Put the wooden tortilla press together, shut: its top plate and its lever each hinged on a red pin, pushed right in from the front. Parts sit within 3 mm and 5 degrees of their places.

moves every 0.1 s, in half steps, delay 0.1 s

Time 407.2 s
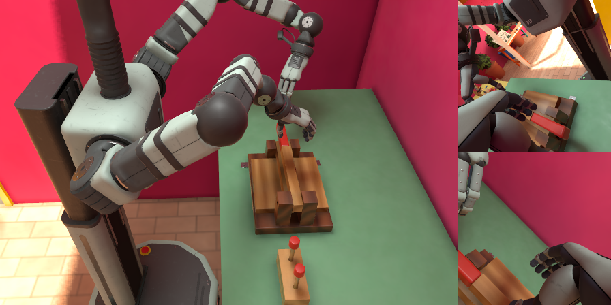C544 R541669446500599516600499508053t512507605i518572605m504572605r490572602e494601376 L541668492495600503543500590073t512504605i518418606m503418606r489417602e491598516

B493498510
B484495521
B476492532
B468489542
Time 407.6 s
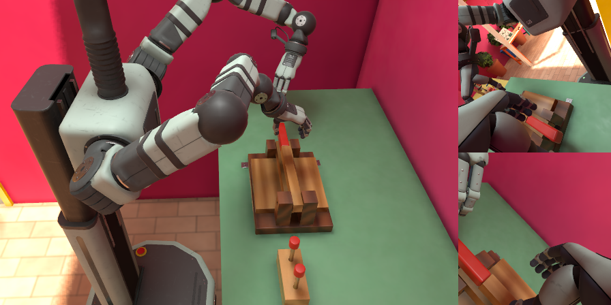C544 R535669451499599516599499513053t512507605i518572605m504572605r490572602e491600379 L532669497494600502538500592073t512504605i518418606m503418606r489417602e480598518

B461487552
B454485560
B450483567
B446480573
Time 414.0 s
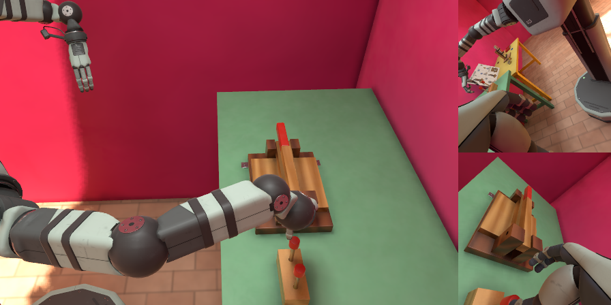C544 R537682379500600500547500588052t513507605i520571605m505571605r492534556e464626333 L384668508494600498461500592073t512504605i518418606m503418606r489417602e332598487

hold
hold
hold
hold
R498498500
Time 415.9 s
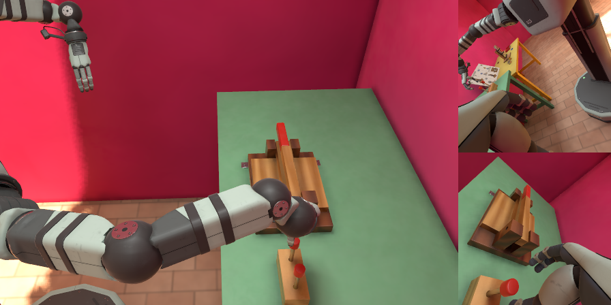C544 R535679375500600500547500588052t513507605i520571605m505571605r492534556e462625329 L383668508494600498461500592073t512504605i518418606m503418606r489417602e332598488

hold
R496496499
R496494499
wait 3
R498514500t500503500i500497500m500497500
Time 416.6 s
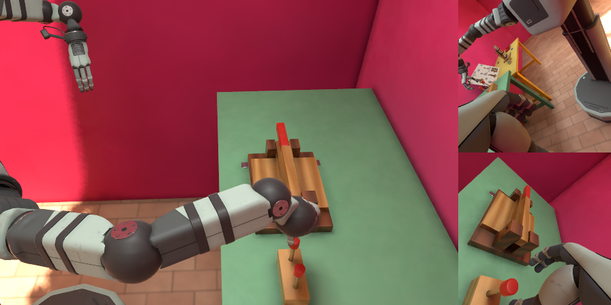C544 R535678375500600500547500588052t513507605i520571605m505571605r492534556e462624329 L384668508494600498461500592073t512504605i518418606m503418606r489417602e332598488

R498530500t500507500i500493500m500493500e508524503
R498536500500500502500t500510500i500490500m500490500e508524503
R498534498t500511500i500489500m500489500
R496530499t500511500i500489500m500489500
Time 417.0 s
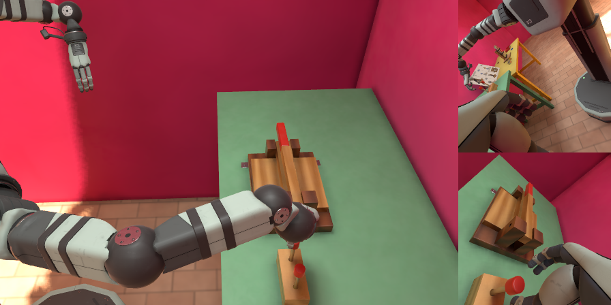C544 R536684375499600500547500588036t513515605i520563606m505563605r492534556e463628329 L384668508494600498461500592073t512504605i518418606m503418606r489417602e332598488

R496526499t500510500i500492500m500489500
R496512501t500504500i500494500m500495500
Ri500495500m500496500
Rt500506498i499496499m500498499r500500499
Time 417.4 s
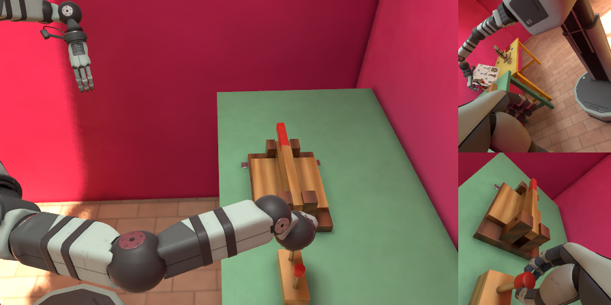C544 R535689375499600500547500588019t513522605i520554606m505553606r492534556e463630328 L383668508494600498461500592073t512504605i518418606m503418606r489417602e332598488

Rt501513496i499495498m500495498r500500497
Rt502519494i499493497m500494497
Rt502517495i499492497
Rt502517495i498490497m500492497r500500498
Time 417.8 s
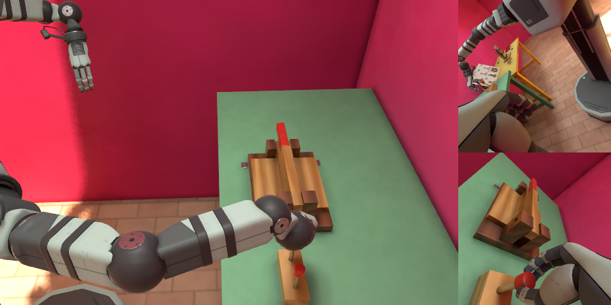C544 R535689375499600500547500588016t513524604i520553605m505553605r492534553e463630328 L384668508494600498461500592073t512504605i518418606m503418606r489417602e332598488

Rr500500498
Rr500500498
R496494499
R496478499r500500498
R498460500
R496446499
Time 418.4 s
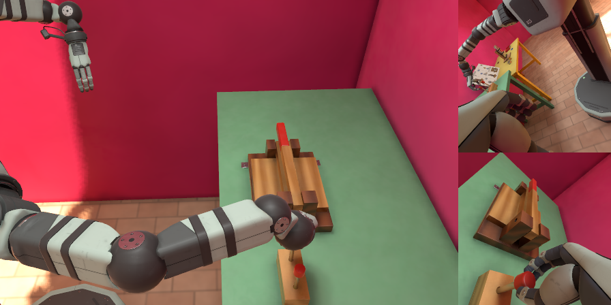C544 R536686375499600500547500588016t513524604i520553605m506552605r492534550e463628328 L384668508494600498461500592073t512504605i518418606m503418606r489417602e332598488

R496442499r500501498
R496448501
R496458499
R496476499
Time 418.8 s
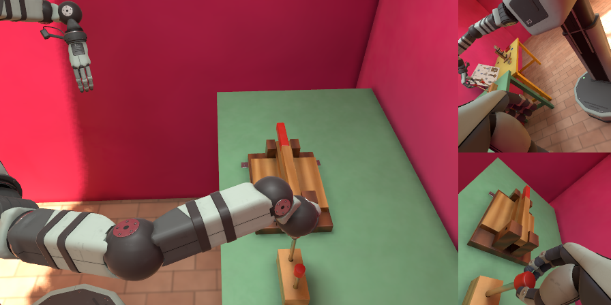C544 R536676375500600500547500588016t513524604i520553605m506552605r492535548e463623331 L383668508494600498461500592073t512504605i518418606m503418606r489417602e332598487

Rm499492496r500501499
hold
hold
hold
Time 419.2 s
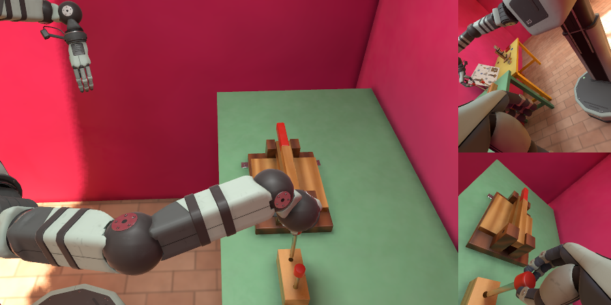C544 R536674375499600500547500588016t513524604i520553605m505552605r492536547e462623331 L384668508494600498461500592073t512504605i518418606m503418606r489417602e332598488

hold
R496498501
hold
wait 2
R488494514495496493500
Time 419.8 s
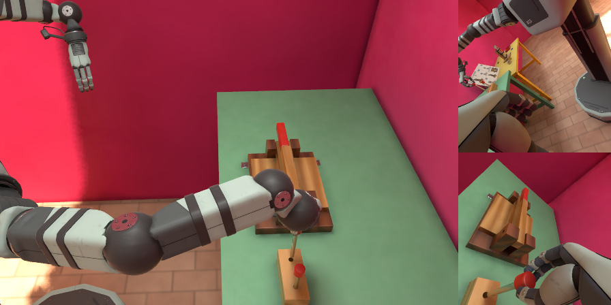C544 R535674375499600500547500588016t513524604i520553605m505552605r492536547e462623331 L384668508494600498461500592073t512504605i518418606m503418606r489417602e332598487

R479488531486490484500
R471484544481486479500
R466484552477484476500
R464484555477482474500
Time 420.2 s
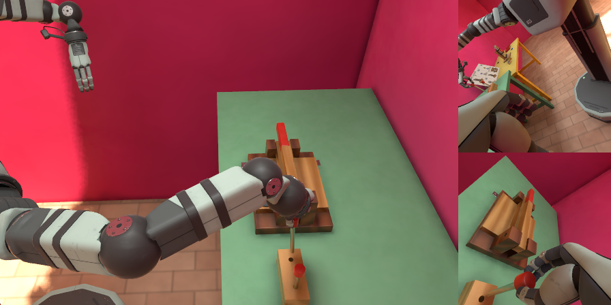C544 R532672382511599490540505591016t513524604i520553605m505552605r492536547e461620329 L384668508494600498461500592073t512504605i518418606m503418606r489417602e332598488

R464484553477480474500
R464484551477482476500
R464486551475482476500e500480526
R464486553477482474500
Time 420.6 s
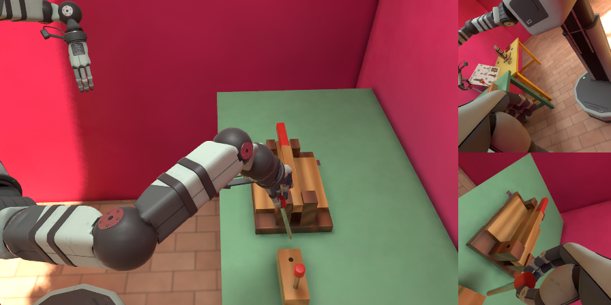C544 R526669393531592476529514594016t513524604i520553605m505552605r492536547e460616332 L384668508494600498461500592073t512504605i518418606m503418606r489417602e332598488

R464486553477482474500
R464484551477482474500
R464486549477482474500
R462490551477480474500
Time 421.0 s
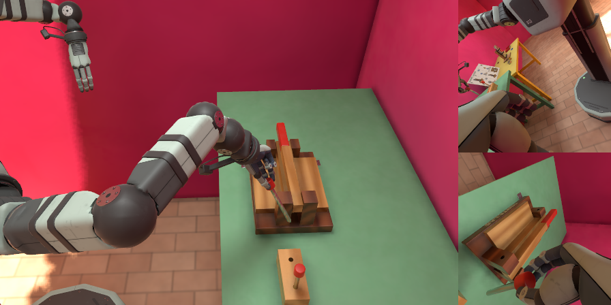C544 R519666404552579467520526594016t513524604i520553605m505552605r492536547e459610339 L383668508494600498461500592073t512504605i518418606m503418606r489417602e332598487

R462496553477480476500
R462504555477480476500
R463512557477480476500e498486568
R461520561477478476500
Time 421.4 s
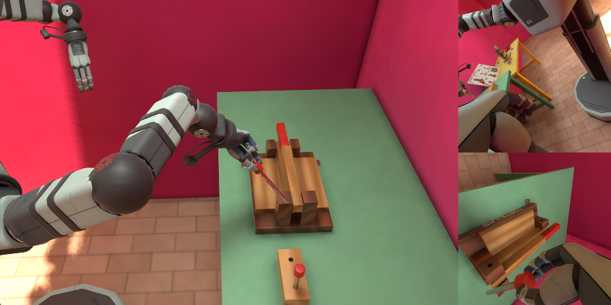C544 R512666415570562464512539591016t513524604i520553605m505552605r492536547e458605351 L383668508494600498461500592073t512504605i518418606m503418606r489417602e332598487

R458528563477478476500
R458538565479476477500
R458546565479476479500
R460550567479476479500
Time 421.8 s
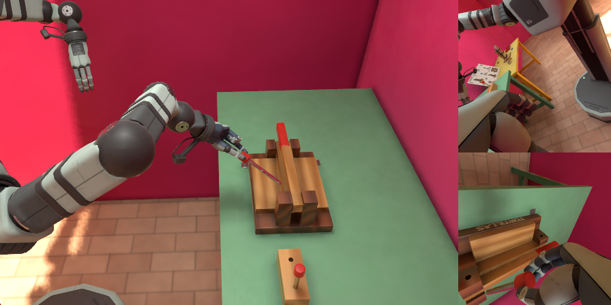C544 R504672429585543469505552585016t513524604i520553605m505552605r492536547e456604369 L383668508494600498461500592073t512504605i518418606m503418606r489417602e332598487

R460554567479476479500e486528597
R460556567479476479500e482536596
R460556567479474479500e476542595
R466560568479474479500 L499498496
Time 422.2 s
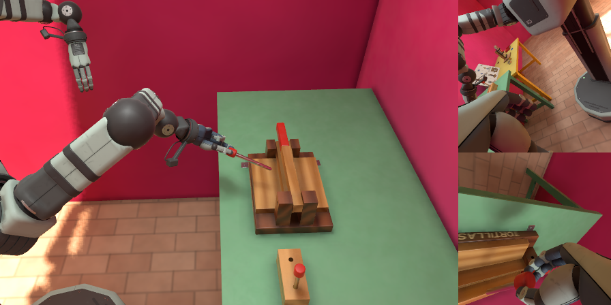C544 R496684445595525480499565576016t513524604i520553605m505552605r492536547e452611389 L383668508494600498461500592073t512504605i518418606m503418606r489417602e332598487

R472564567479476479500
R482568568479476479500
R490570567481476481500
R496558552484480485500
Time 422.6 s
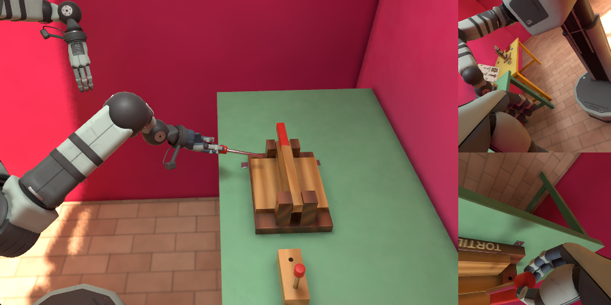C544 R491698460600508495497576565016t513524604i520553605m505552605r492536547e444623407 L383668508495600498461500592073t512504605i518418606m503418606r489417602e332598487

R497540534489486490500
R500518516495494495500
R500504502498498498500t500517495m500493498
hold
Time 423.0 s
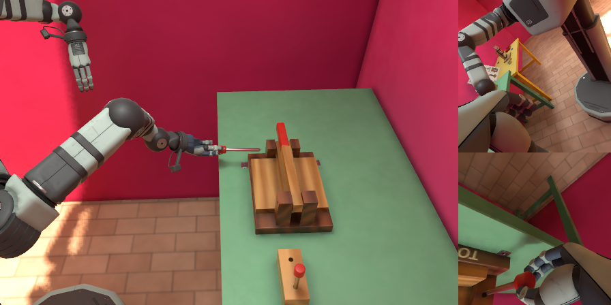C544 R490705468600502502497581559016t513524604i520553605m505552605r492536547e441629411 L383668508495600498461500592073t512504605i518418606m503418606r489417602e332598487

hold
hold
hold
R501500496
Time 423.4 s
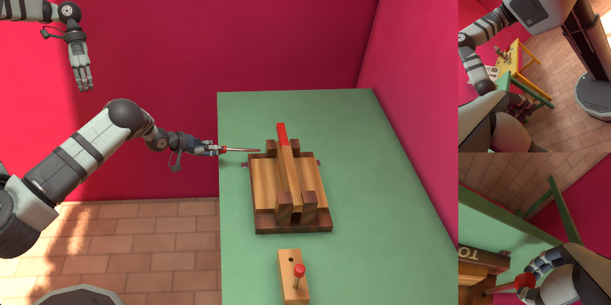C544 R490705468600501503497581559016t512524604i520553605m505552606r492536547e441629411 L383668508495600498461500592073t512504605i518418606m503418606r489417602e332598487

R503500492
hold
hold
hold
